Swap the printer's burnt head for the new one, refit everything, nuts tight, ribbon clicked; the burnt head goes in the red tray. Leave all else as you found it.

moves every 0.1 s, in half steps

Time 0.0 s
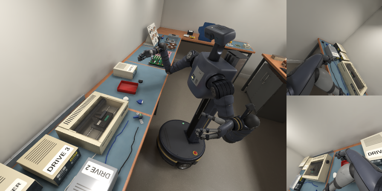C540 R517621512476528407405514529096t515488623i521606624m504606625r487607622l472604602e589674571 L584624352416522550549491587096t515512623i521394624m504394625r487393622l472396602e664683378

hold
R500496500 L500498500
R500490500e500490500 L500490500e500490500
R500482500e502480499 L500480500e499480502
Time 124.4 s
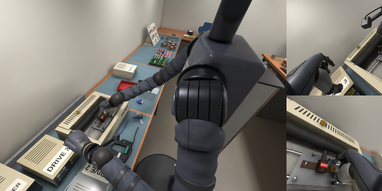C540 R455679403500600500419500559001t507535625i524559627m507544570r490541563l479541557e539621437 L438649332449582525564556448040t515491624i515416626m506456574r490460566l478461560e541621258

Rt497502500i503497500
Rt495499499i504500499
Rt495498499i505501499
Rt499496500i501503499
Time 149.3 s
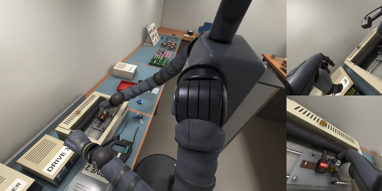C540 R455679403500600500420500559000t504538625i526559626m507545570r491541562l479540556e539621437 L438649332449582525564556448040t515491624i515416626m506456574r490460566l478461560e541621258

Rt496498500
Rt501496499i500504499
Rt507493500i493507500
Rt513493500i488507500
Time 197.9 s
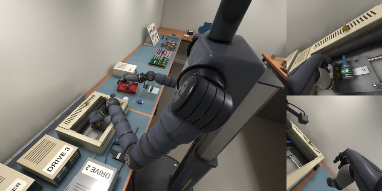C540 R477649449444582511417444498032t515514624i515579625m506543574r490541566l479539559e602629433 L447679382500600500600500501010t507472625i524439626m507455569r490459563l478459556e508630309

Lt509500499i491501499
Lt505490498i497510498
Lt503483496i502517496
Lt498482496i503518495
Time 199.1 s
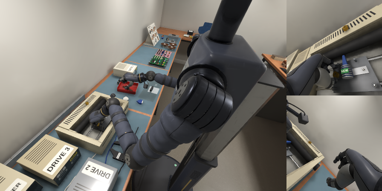C540 R477649449444582511417444498032t515515624i515579625m506543574r490541566l479539559e602629433 L447679382500600500600500501001t505467624i525446625m507455569r490459563l478459556e508630309

Lt499497500i502501500
Lt497500500i503499500
Lt496501500i504497500
Lt498502500i502496500
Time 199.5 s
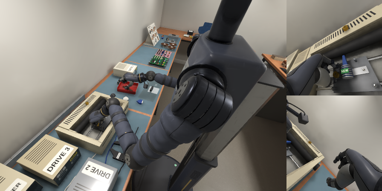C540 R477649449444582511417444498032t515514624i515579625m506543574r490541566l479539559e602629433 L447679382500600500600500501001t502467624i528446626m507455569r490459563l478459556e508630309

Lt504505500i497494500
Lt511507500i491493500
Lt514507500i487494500
Lt511502500i490498500
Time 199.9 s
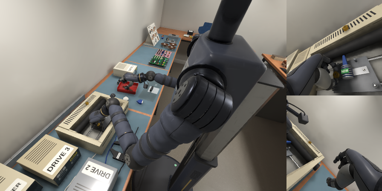C540 R477649449444582511417444498032t515515624i515579625m506543574r490541566l479539559e602629433 L447679382500600500600500501012t510473625i521438626m507455569r490459563l478459556e508630309

Lt506494499i495506499
Lt503485497i500515496
Lt502482496i502518495
Lt498483496i503517495
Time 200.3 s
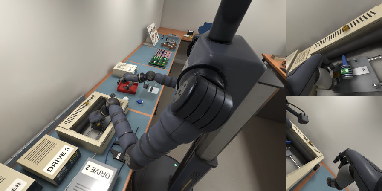C540 R477649449444582511417444498032t515515624i515579625m506543574r490541566l479539559e602629433 L447679382500600500600500500007t516470624i516441625m507455569r490459563l478459556e508630309

Li503517494
Lt498483495i504517494
Lt499482495i504517493
Lt499481495
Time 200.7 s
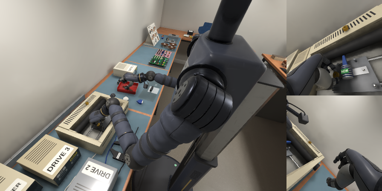C540 R477649449444582511417444498032t515514624i515579625m506543574r490541566l479539559e602629433 L447679382500600500600500501006t511470625i519442626m507455569r490459563l478459556e508630309

Lt501480495i501518493
Lt503480496i500517494
Lt504480496i499517494
Li497517494
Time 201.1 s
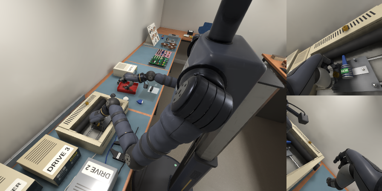C540 R477649449444582511417444498032t515515624i515579625m506543574r490541566l479539559e602629433 L447679382500600500600500500001t505467624i525447625m507455569r490459563l478459556e508630309

Lt497498500i502500500
Lt496501500i504496500
Lt497502500
Lt502504500i500493500
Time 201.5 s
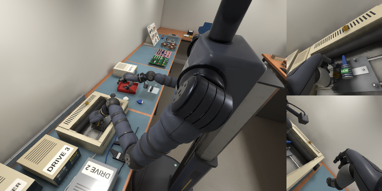C540 R477649449444582511417444498032t515515624i515579625m506543574r490541566l479539559e602629433 L447679382500600500600500501002t501467624i529445625m507455569r490459563l478459556e508630309

Lt508507500i493492501
Lt513507500i488493500
Lt513505500i488496500
Lt508498499i493503499
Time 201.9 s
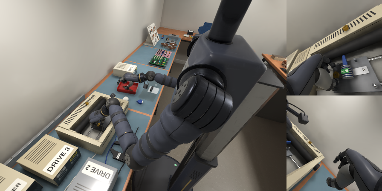C540 R477649449444582511417444498032t515514624i515579625m506543574r490541566l479539559e602629433 L447679382500600500600500501013t513474625i519437625m507455569r490459563l478459556e508630309

Lt504489498i498512498
Lt502482496i502518496
Lt498483496i503518495
Li503517494
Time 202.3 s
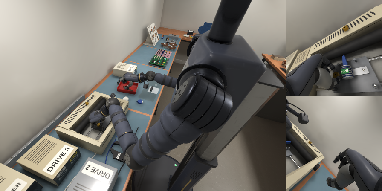C540 R477649449444582511417444498032t515515624i515579625m506543574r490541566l479539559e602629433 L447678382500600500600500500007t516470624i516441626m507455569r490459563l478459556e508630309

Lt498483495i503517493
Lt498482495i503517493
Li503517493
Lt499481496i502517494
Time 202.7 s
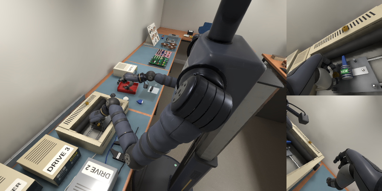C540 R477649449444582511417444498032t515515624i515579625m506543574r490541566l479539559e602629433 L447679383500600500600500500006t512470624i520443625m507455569r490459563l478459556e508630309

Lt500480496i501517494
hold
Lt503480496i498516494
Lt496496499i503501500
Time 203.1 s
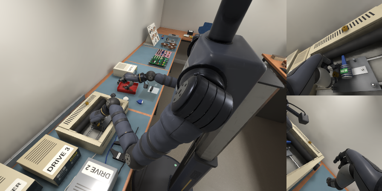C540 R477649449444582511417444498032t515514624i515579625m506543574r490541566l479539559e602629433 L448678383500600500600500500002t507467625i524446625m507455569r490459563l478459556e508630309

Lt494499499i505499500
Lt494500499i506498500
Lt498502500i503496500
Lt504505500i496493500
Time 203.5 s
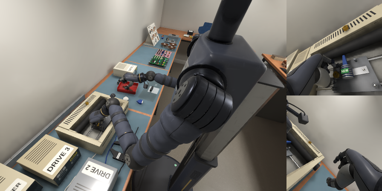C540 R477649448444582511417444498032t515515624i515579625m506543574r490541566l479539559e602629433 L447679382500600500600500501003t501468624i530444625m507455569r490459563l478459556e508630309

Lt511507500i490492500
Lt514506500i487494500
Lt511501500i491500500
Lt506492498i496508498
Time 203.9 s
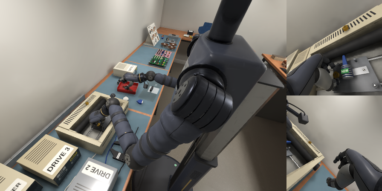C540 R477649449444582510417444498032t515515624i515579625m506543574r490541566l479539559e602629433 L447679382500600500600500501013t513474625i518437626m507455569r490459563l478459556e508630309

Lt502484496i501516496
Lt501482496i502518495
Lt497483496i503517495
Li503517494
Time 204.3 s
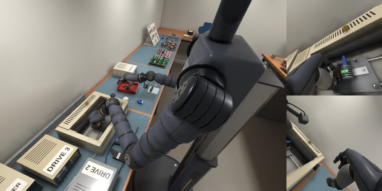C540 R477649449444582511417444498032t515515624i515579625m506543574r490541566l479539559e602629433 L447679383500600500600500500007t516470625i516441626m507455569r490459563l478459556e508630309

Lt498483495
Lt499482495i503517493
Lt499481495i503518493
Lt499480496i502517494
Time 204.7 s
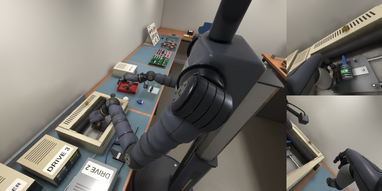C540 R477649449444582511417444498032t515515624i515579625m506543574r490541566l479539559e602629433 L447679383500600500600500500006t512469625i521443625m507455569r490459563l478459556e508630309

Li500517494
Lt503480496
Li497516494
Lt495498499i503499500
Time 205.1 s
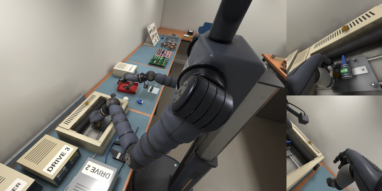C540 R477649449444582511417444498032t515514624i515579625m506543574r490541566l479539559e602629433 L448678383500600500600500500001t507467625i525447625m507455569r490459563l478459556e508630309

Lt494500499i506497500
Lt495501499i505497500
Lt501504500i500494500
Lt508507500i492493500
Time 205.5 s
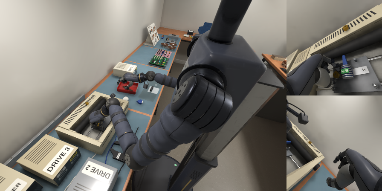C540 R477649448444582511417444498032t515515624i515579625m506543574r490541566l479539559e602629433 L447679382500600500600500501004t502468624i529443625m507455569r490459563l478459556e508630309

Lt513507500i487493500
Lt512503500i489497500
Lt508496499i494505499
Lt504487497i500513497
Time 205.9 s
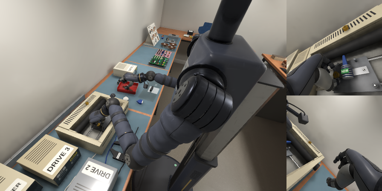C540 R477649449444582510417444498032t515515624i515579625m506543574r490541566l479539559e602629433 L447679382500600500600500501013t514474624i517437625m507455569r490459563l478459556e508630309

Lt502482496i502518495
Lt498483496i503518495
Lt497483496
Li503517494
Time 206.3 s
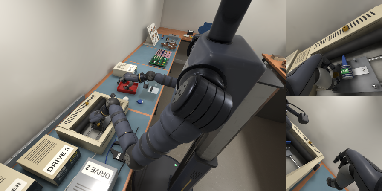C540 R477649449444582511417444498032t515515624i515579625m506543574r490541566l479539559e602629433 L447679382500600500600500500007t515470624i517441626m507455569r490459563l478459556e508630309

Lt498482495
Lt499481495i502517493
Li502517493
Lt501480496i502517494
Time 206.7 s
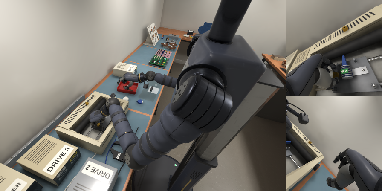C540 R477649449444582511417444498032t515514624i515579625m506543574r490541566l479539559e602629433 L447679383500600500600500500005t510469625i521443626m507455569r490459563l478459556e508630309

Lt502480496i500517494
hold
Lt496497500i502500501
Lt495500500i504497501
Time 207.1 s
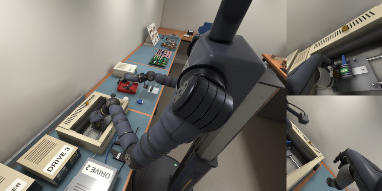C540 R477649449444582511417444498032t515515624i515579625m506543574r490541566l479539559e602629433 L448678383500600500600500500000t505466625i526448625m507455569r490459563l478459556e508630309

Lt495501499i504496500
Lt499503500i501494500
Lt506506500i495492500
Lt512507500i489492500
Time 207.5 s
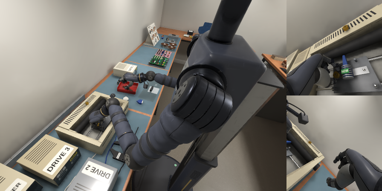C540 R477649448444582511417444498032t515515624i515579625m506543574r490541566l479539559e602629433 L447679382500600500600500501006t503469625i528442626m507455569r490459563l478459556e508630309

Lt514506500i488495500
Lt509500499i491501499
Lt505490498i497510498
Lt502483496i501517496
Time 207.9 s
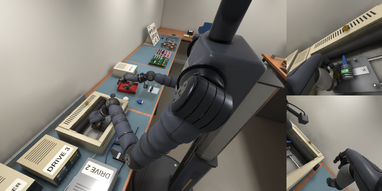C540 R477649449444582511417444498032t515515624i515579625m506543574r490541566l479539559e602629433 L447679382500600500600500501010t516472624i516439625m507455569r490459563l478459556e508630309

Lt498483496i503518495
hold
Lt497483496i503517494
Lt498482495i503518493
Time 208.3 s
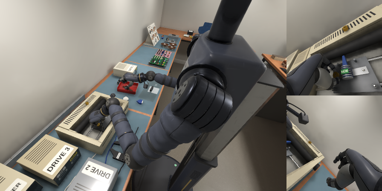C540 R477649449444582511417444498032t515514624i515579625m506543574r490541566l479539559e602629433 L447678383500600500600500500007t514470625i517441626m507455569r490459563l478459556e508630309

hold
Lt500481495i504518493
Lt502480496i503518494
Lt503480496
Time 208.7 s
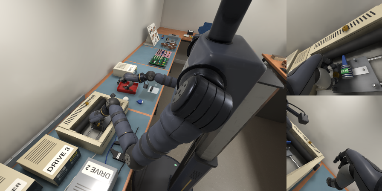C540 R477649449444582511417444498032t515515624i515579625m506543574r490541566l479539559e602629433 L447679382500600500600500501004t507468624i524444625m507455569r490459563l478459556e508630309

Li497517494
Lt498497500i502502500
Lt497499500i503499500
Lt496501500i504497500
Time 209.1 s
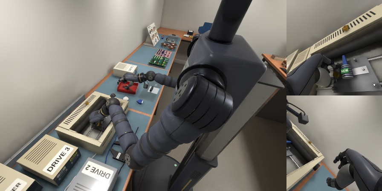C540 R477649449444582511417444498032t515515624i515579625m506543574r490541566l479539559e602629433 L447678382500600500600500501001t503467625i528446626m507455569r490459563l478459556e508630309

Lt498502500i502496500
Lt503505500i497494500
Lt510507500i491493500
Lt514507500i487494500
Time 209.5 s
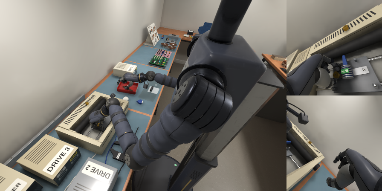C540 R477649449444582511417444498032t515515624i515579625m506543574r490541566l479539559e602629433 L447679382500600500600500501008t505471625i526440626m507455569r490459563l478459556e508630309

Lt512502500i490498500
Lt507494499i495506499
Lt503485497i500515497
Lt501482496i502518495
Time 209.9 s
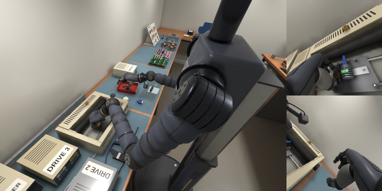C540 R477649449444582511417444498032t515515624i515579625m506543574r490541566l479539559e602629433 L447679382500600500600500501009t516472624i516440625m507455569r490459563l478459556e508630309

Lt498483495i503517494
hold
Lt498483495i504517493
Lt498482495
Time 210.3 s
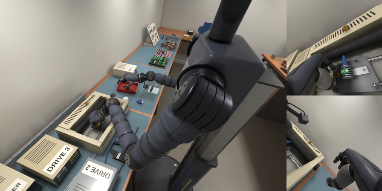C540 R477649449444582511417444498032t515515624i515579625m506543574r490541566l479539559e602629433 L447679382500600500600500500007t513470625i518442626m507455569r490459563l478459556e508630309

Lt499481495
Lt501480496i501517494
Lt503480496
Lt504480496i500517494
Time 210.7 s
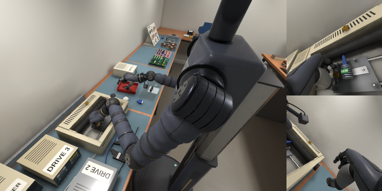C540 R477649449444582511417444498032t515515624i515579625m506543574r490541566l479539559e602629433 L447679382500600500600500501004t508469625i523444626m507455569r490459563l478459556e508630309

Lt505480496i498517494
Lt506487498i499511496
Lt501495500i501503499
Lt496501500i504497500
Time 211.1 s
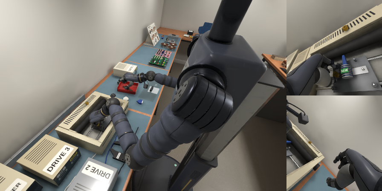C540 R477649449444582511417444498032t515515624i515579625m506543574r490541566l479539559e602629433 L447679382500600500600500501000t505466625i527448625m507455569r490459563l478459556e508630309

Lt496502499i503495500
Lt500504499i499493500
Lt507506500i493492501
Lt512507500i489493500
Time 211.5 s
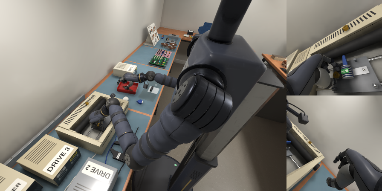C540 R477649449444582511417444498032t515514624i515579625m506543574r490541566l479539559e602629433 L447679382500600500600500501007t504470624i527441625m507455569r490459563l478459556e508630309

Lt499500500i501500500
Lt500499500i499499500m500501502r500500501
Lt505499500i494496500m499501504r500501503l501501503
Li491495500m499501504
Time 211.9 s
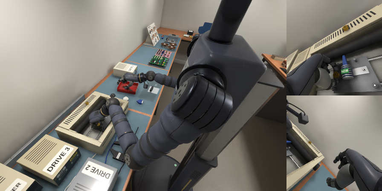C540 R477649449444582511417444498032t515514624i515579625m506543574r490541566l479539559e602629433 L447679382500600500600500501010t508472625i522437626m507456571r490459564l478460557e508630309

Lt507493500i494500500l501501503
Lt503497500i498504500r500500501l500501501
Li499505500m500500501
Lt501499499i500506500
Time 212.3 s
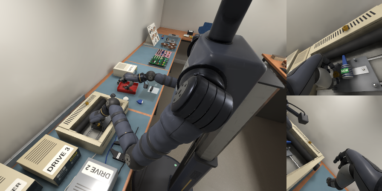C540 R477649449444582511417444498032t515515624i515579625m506543574r490541566l479539559e602629433 L447679382500600500600500500010t514471625i516437626m506456574r490460566l479461560e508630309

Lt501495499i500502499
Lt501490498i501506498m500500499r500500499l500500499
Lt502484496i502510496m500500497r500500497l501500497
Lt502482495i502512496
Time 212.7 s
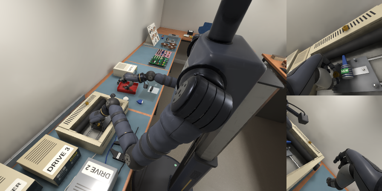C540 R477649449444582511417444498032t515515624i515579625m506543574r490541566l479539559e602629433 L447679382500600500600500500008t515471625i516439625m506456574r490460565l479461559e508630309

Lm500500497r500500497
Lt501488497i501508498m500500497r500500497l501500497
Lt501487496i501509497m500500497
Lt501486496i501511497m500500497r500500497
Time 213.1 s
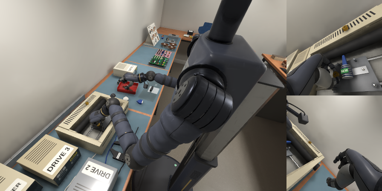C540 R477649449444582511417444498032t515515624i515579625m506543574r490541566l479539559e602629433 L447679382500600500600500500007t515470625i516440625m506456569r491460560l480461554e508630309

Lt501484496i501512496m500500497r500500497l500500498
Lt501483495i502514495m500500497
Lm500500497r500499498l500499498
Lm500500497
hold
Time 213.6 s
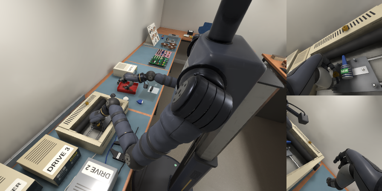C540 R477649449444582511417444498032t515514624i515579625m506543574r490541566l479539559e602629433 L447679382500600500600500500007t515470625i516440625m506456565r491460558l479460552e508630309

Li502513496m500499498r499499499l500499499
hold
hold
Li502513495m500500499r500499499l500499499
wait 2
Lt501489497i502510497m500500501r500501501l500501501
Lt500503500i500497500m500500502r500501502l500501502
Lt500505500i500495500m500500503r500501503
Lm500500503r500500503l501500502
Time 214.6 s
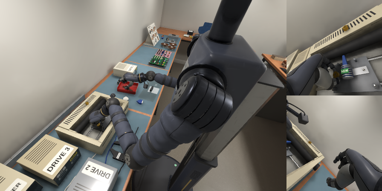C540 R477649449444582511417444498032t515515624i515579625m506543574r490541566l479539559e602629433 L447679382500600500600500501010t515472625i516439625m506455564r490459558l478459552e508630309

Lt501502500i499497500m500500503l501500502
Lr500500502
Lt501499500i499501500m500500502l500500502
Lt501494499i501506499r500500502
Lt501486498i502513498
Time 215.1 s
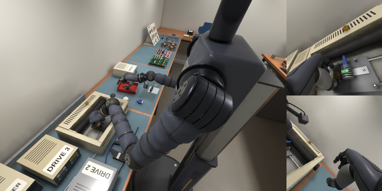C540 R477649449444582511417444498032t515515624i515579625m506543574r490541566l479539559e602629433 L447679382500600500600500501014t516474625i515435625m506455568r490459561l479459555e508630309

Lt501481496i503518496m500500501
Lt497483496i502517495
Lt497483495m500500501
Lt497483495i503516494
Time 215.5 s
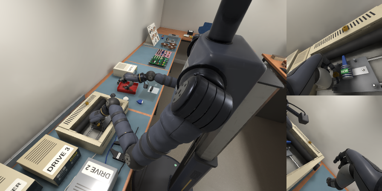C540 R477649449444582511417444498032t515515624i515579625m506543574r490541566l479539559e602629433 L447678383500600500600500500007t515470625i516441625m506455569r490459562l478459556e508630309

Lt498482495i504517494l501501501
Lt498481495
Lt500480496i503517494r500501501
Lm500500501
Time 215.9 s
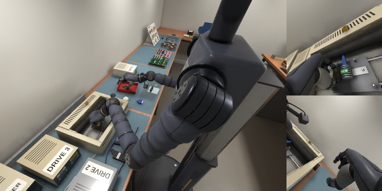C540 R477649449444582511417444498032t515515624i515579625m506543574r490541566l479539559e602629433 L447678383500600500600500500005t510469625i521443625m506455569r490459563l479460556e508630309

Lt502479496i500516494
Li498515494
Lt496496499i503500500
Lt494499499i505498500
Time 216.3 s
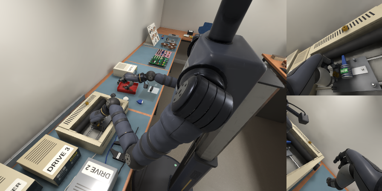C540 R477649449444582511417444498032t515515624i515579625m506543574r490541566l479539559e602629433 L448678383500600500600500500001t505466625i525446625m506455570r490460563l479460557e508630309

Lt494500500i505496501
Lt498502500i501495501
Lt506506500i495493500
Lt512507500i488493500
